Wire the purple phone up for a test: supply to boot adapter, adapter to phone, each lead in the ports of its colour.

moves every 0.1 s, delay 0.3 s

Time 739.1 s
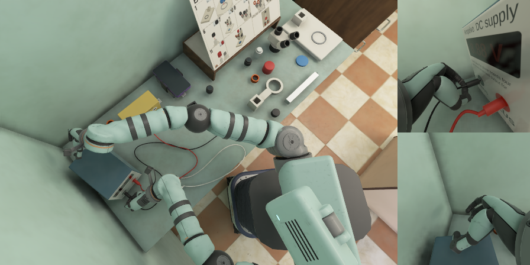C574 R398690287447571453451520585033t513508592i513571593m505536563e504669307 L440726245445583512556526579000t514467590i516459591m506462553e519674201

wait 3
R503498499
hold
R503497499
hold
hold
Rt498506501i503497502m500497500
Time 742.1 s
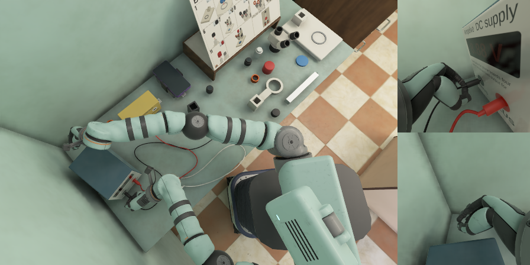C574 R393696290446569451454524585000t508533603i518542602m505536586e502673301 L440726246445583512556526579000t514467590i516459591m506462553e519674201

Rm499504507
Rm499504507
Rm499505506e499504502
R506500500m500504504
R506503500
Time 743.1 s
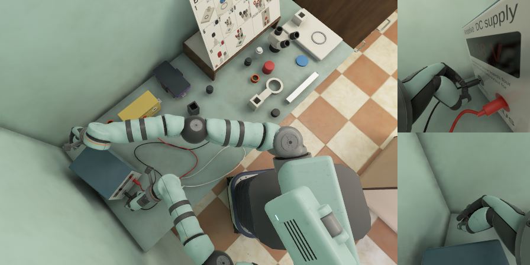C574 R393700291446569452455524586000t507534604i518546605m503546605e502675301 L440726246445583512556526579000t514467590i516459591m506462553e519674201

R506501499
R506499498
R506498498
R506498498
R506498498
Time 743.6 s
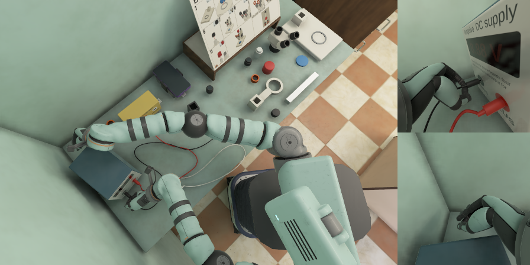C574 R394702290446569452455524586000t507534604i518546605m504546605e502676305 L440726246445583512556526579000t514467590i516459591m506462553e519674201

R506498498
R506498498
R505498498
R505498498
R506498498
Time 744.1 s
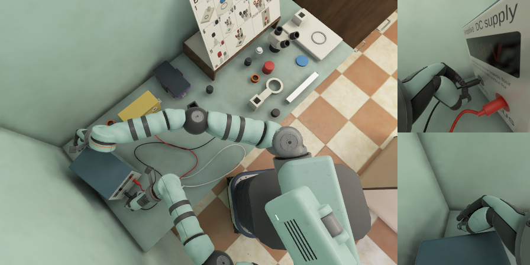C574 R395702290446569452454524586000t507534604i518546605m504546605e503676308 L440726246445583512556526579000t514467590i516459591m506462553e519674201

R506498497t500498500
R503498500t500496500 L502498499
R502498500t500492501
Rt500491501 Lt502492496i502508495
Rt500490502
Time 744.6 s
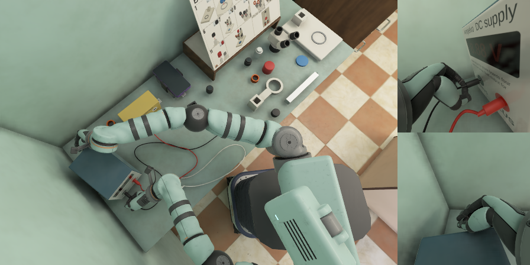C574 R396702289446569452455524586000t510537603i518546605m503546605e503676310 L440726246445583512556526579000t514467590i516459591m506462553e519674201

Rt500491502
Rt501492502
Rt501495502 Lt502493496i502507495
Rt502498502 Lt501499498i500500498m500500502
Rt502502501 Lt501506500i499491500m500500504
Rt502506499 L502497499t500510502i498486501m500501508
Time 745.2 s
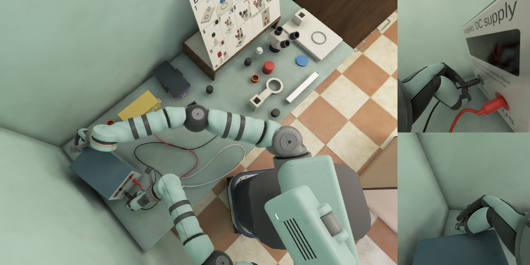C574 R396703290446569452454524586003t511530605i518546605m504546605e503676310 L440727246445583512556526579000t514467590i516459591m506462553e518673200

Rt499507498 Lt500510502i498487501
Rt495504498 Lt500505501i499493501
Rt494501499 Li500498500m500500503
Rt495499499 Lt500500499
hold
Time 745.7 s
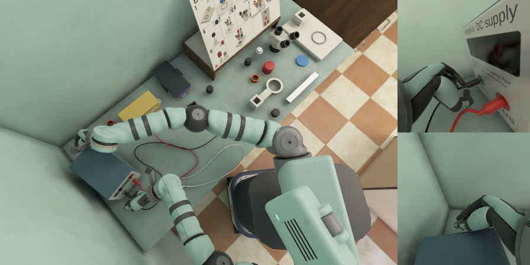C574 R396702289446569452454524586000t514533605i518546605m504546605e503676309 L440726246445583512556526578008t514475591i515446591m506463560e519673200

Rt499498500
Rt500496500 L503498498e501500503
Rt501495501 L504498497e501497502
Rt501494501 L505497496e500498500
Rt501494501 L505498496
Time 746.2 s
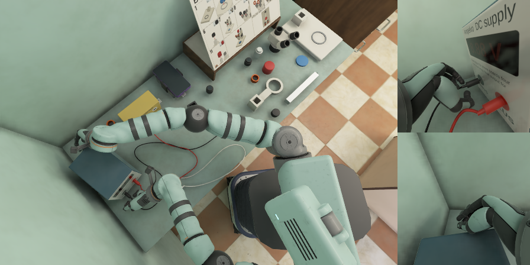C574 R396703289446569452455524586000t508535604i518546605m504546605e503676309 L440727246445583512556526578010t514476590i515444591m506463563e518673200

Rt501495501 L504497496
Rt502496502
Rt502497502
Rt503499501 L502498499
Rt502502500
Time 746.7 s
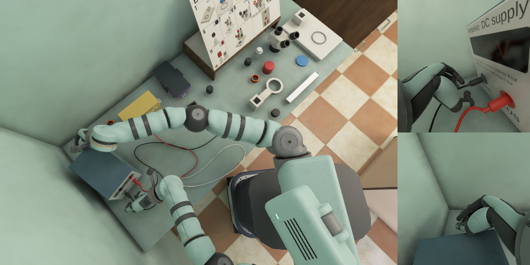C574 R396703290446569452454524586002t511532604i518546605m504546605e503676309 L442726244445583512556526578010t514476590i515444591m506463563e519670199

Rt502505499
Rt497505499
Rt494503499
Rt494500499 L502498500
hold
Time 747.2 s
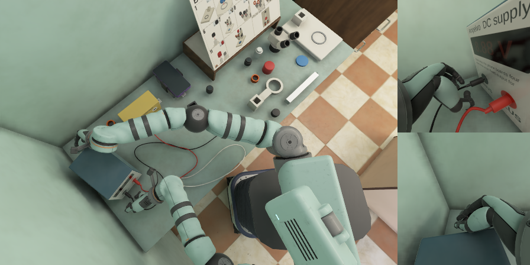C574 R396702289446569452454524586001t514533605i518546605m504546605e503676309 L442726244445583512556526578010t514476590i515444591m506463563e519670199

Rt498499499
hold
Rt500497500
Rt501496501 L500497500
Rt502494502 L498495502
Rt502494502 L499495502
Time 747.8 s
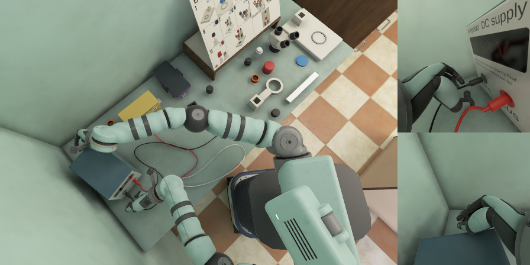C574 R396703289446569452455524586000t509535603i518546605m504546605e503676309 L442726245445583512556526578010t514476590i515444591m506463563e519670200

Rt502494502
Rt502496501
Rt502499501 L501498498
Rt502502500
Rt502505499
Rt498505498 Lt500496500i500504500
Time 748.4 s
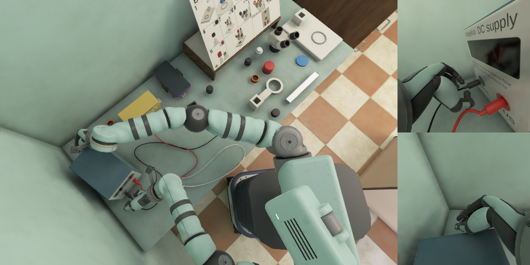C574 R396702289446569452454524586003t512530605i518546605m504546605e503676309 L441725246445583512556526578010t514476590i515444591m506463563e519671201

Rt495503499 Li500505500
Rt494501499 Lt500496500
Li500505500
Rt498499500 Li500505500
Rt499498500 Lt500499500i500505500
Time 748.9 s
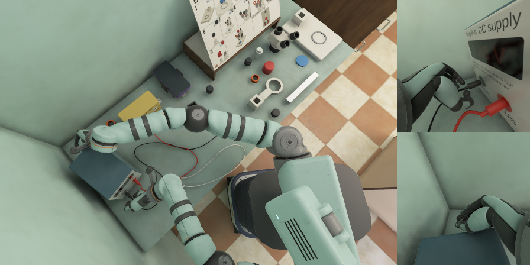C574 R396702289446569452454524586000t511535604i518546605m504546605e503676309 L441725245445583512556526578006t514474590i515447591m506463563e519671201

Rt500497500 Lt500498500i500505500
Rt501496500 Lt500497500i500505500
Rt502495501 Lt500496500
Rt502494501 Lt500499500i500502499
Rt502494502 Lt501496498i501504497m500500498
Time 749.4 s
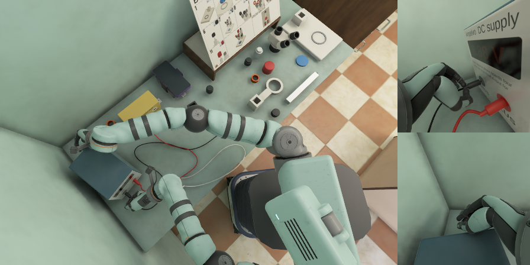C574 R396702289446569452455524586000t509534604i518546605m504546605e503676309 L441725245445583512556526578000t514471590i516454592m506463563e519671201

Rt502495502 Li501505497m500500497
Rt502497502 Lt501496498
Rt502500501 Lm500500497
Rt501503500
Rt498505499 Lm500500497
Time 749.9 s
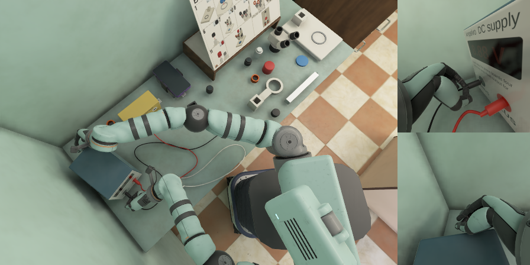C574 R396703290446569452454524586003t512531605i518546605m504546605e503676309 L441725246445583512556526578000t514470590i516456592m506463561e519671201

Rt495504499
Rt494502499 L502499500t501494497i501506496m500500497
Rt496501499 L502500501t501491496i502508495
Rt498500499 L502500501m500500498
L500499501m500500498
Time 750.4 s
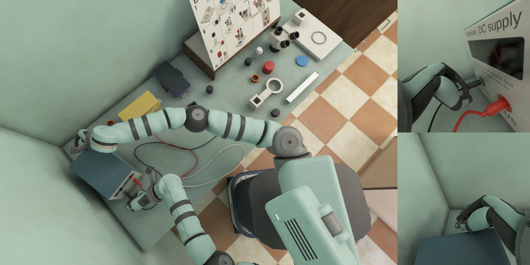C574 R396702289446569452454524586000t511534605i518546605m504546605e503676309 L441725245445583512556526578000t515470590i516456592m506463557e519671201

Rt500498499
Rt500496500 Lm500499498
Rt501493500
Rt500490502 L501498500
Rt500488503
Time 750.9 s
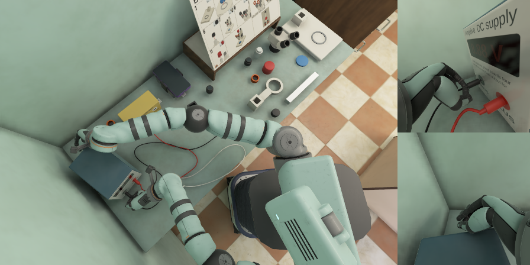C574 R396702289446569452455524586000t509536603i518546605m503546605e503676309 L441726246445583512556526579000t515469590i516456591m506463554e519672202

Rt500486504
R505497494t500485504 L500498500e499511500
Rt500487503 L499498500e498514501
R505497493t499489502 L498498500
R506497492t499491501 L499498501
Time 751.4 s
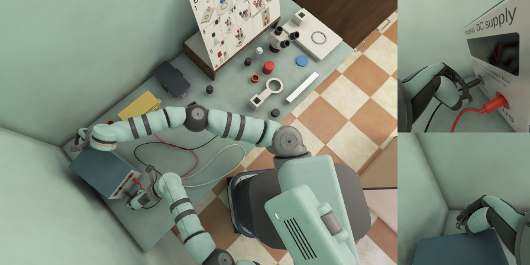C574 R396703290446569452455524586001t511532604i518546605m504546605e503676309 L441726247445583512556526578000t515469590i516456591m506462552e519672202

Rt498492500 L500497501
hold
Rt494485500
Rt493480501
R505497491501500501500t491475502
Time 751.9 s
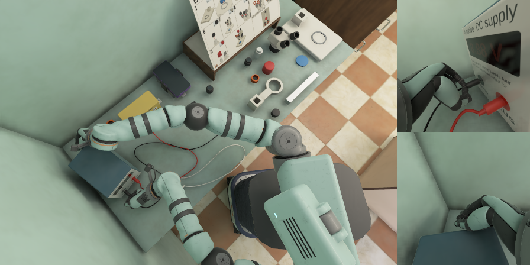C574 R396703290446569451454525586000t516536604i518546606m504546605e504676311 L439726247445583512556526579000t514468589i516456592m506462552e519674202

Rt489470503
Rt488467503
Rt487466502
hold
Rt488477499
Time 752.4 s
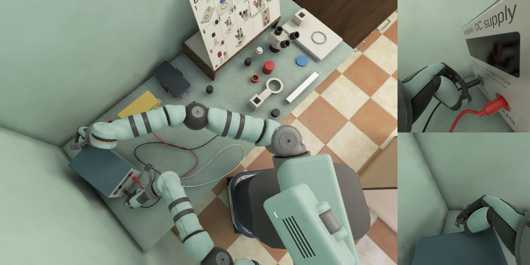C574 R396702291447569451454525585000t515535603i518546606m504546605e503675310 L439726248445583512556526578000t514468589i516456592m506462552e519674202

Rt489487499
Rt490496498
Rt492501496
Rt492496496
Rt493492497
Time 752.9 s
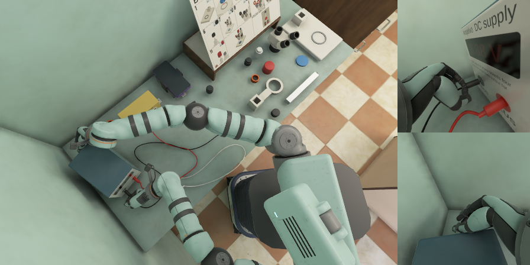C574 R396702291447569451454526585008t513526607i518546606m504546605e503675310 L439726247445583512556526579000t514468589i516457591m506462552e519674201

Rt492483501
Rt491473505
Rt490465507
Rt491466506
Rt493469504
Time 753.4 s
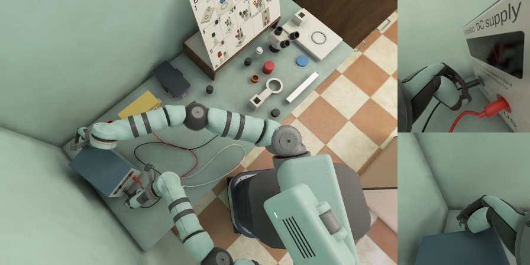C574 R396702291447569451454526585000t513542598i518548606m503546605e503675310 L439726247445583512556526578000t514468589i516457591m506462552e519674201

hold
Rt494477502
Rt494481502
Rt494485502
Rt494486502
Rt494486502
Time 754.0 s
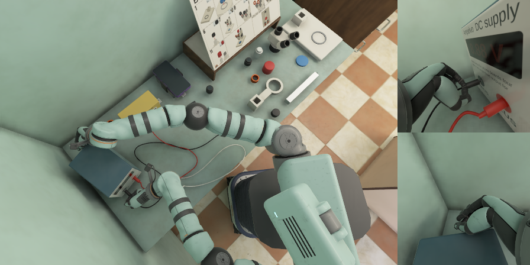C574 R396702291447569451454526585004t513530605i518546606m504546605e503675310 L440726248445583512556526578000t514468589i516457591m506462552e519674201

Rt494487501
Rt494487500
Rt493486499
Rt493485498
R505499491t493485498
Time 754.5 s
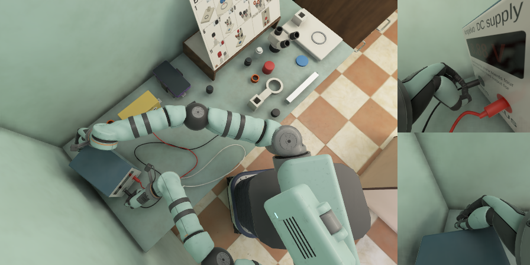C574 R396702290447569451454525585000t513533606i518546606m504546605e503676310 L439726247445583512556526578000t514468589i516457591m506462552e519674202

Rt493480499
Rt491473503
Rt490467505
R504497489t490467506
R500496491
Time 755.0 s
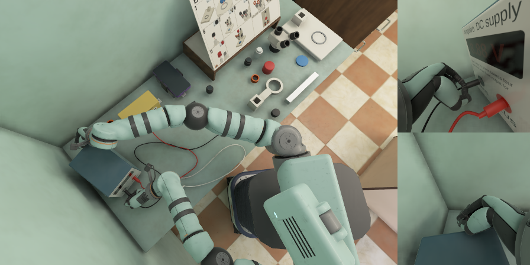C574 R396702291447569451454525585000t514539599i518547606m504546605e504675310 L439726248445583512556526578000t514468589i516457591m506462552e519674201

R498494493
R498490495t493477500
R500488496t495478499
hold
hold
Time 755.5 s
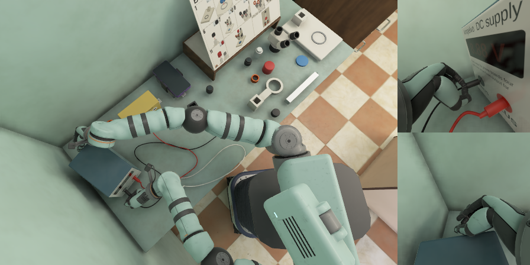C574 R394702292447569451454526585010t509524606i518546606m504546605e503676307 L439726248445583512556526578000t514468589i516457591m506462552e519674201

hold
Rt496482497 Lt501496499i501505498
Rt495478496 Lt501498499i501503498m500500501
Rt494475494 L503497499t501502500i500497499m499501504
Rt494474493 Lt500507501i498489499m499502508
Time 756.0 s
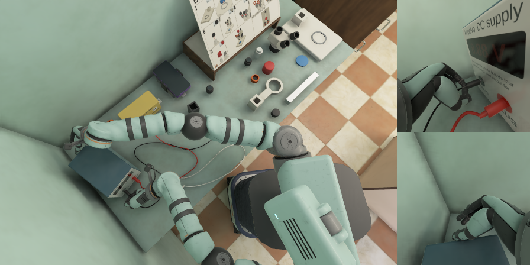C574 R393700291446569452454524586021t507512606i518546606m504546605e502675302 L439726247445583512556526579000t514468589i516457592m506462552e519674202

Rt493474492 L504497498t500509502i498488500m500500507
R507497493t492473491 L506497496t500508501i498490500m500499504
R508499493t490474490 L509496493t500504500m500500502
R509502493t489474489 L511497493m500501502e500497497
R510504492t488474488 L510497493e501495499
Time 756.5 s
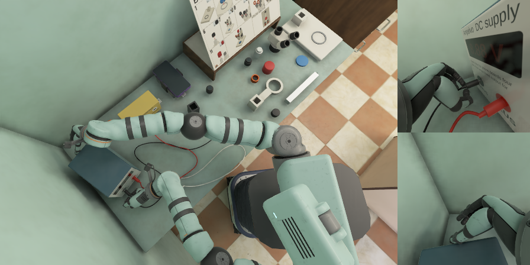C574 R392700293446569452455524586029t509505606i518546606m504546605e502675302 L439726248445583512556526578006t514474591i515448591m505464559e519674202

R510505491 L508497494m500500501e500498501
L505498496
hold
Li500501500
hold
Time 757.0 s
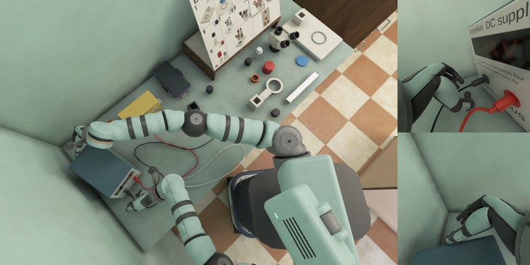C574 R394702292446569452456525586035t517499606i518546606m504546605e502676305 L443726245445583512556526578012t514478591i514443591m505464562e519669199

Rt481478488
Rt481477487
Rt481477486 L502497497
hold
Rt482479486
